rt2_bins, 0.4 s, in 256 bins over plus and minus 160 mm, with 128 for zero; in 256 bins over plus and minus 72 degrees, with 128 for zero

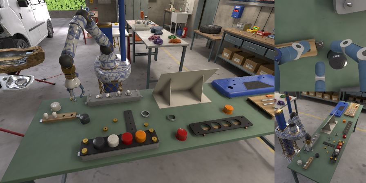R 493 -225 123, 0 0 -100, 63 77 0, 39, tips 0 -27 146, 24 13 146, -24 14 147. Base. Camera 1321 2 700, -81 17 -57, 20 98 1

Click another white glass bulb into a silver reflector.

0 151 57 128 127 128 122 186 128 128 128 128 128 128 128 128 128 128 128 128
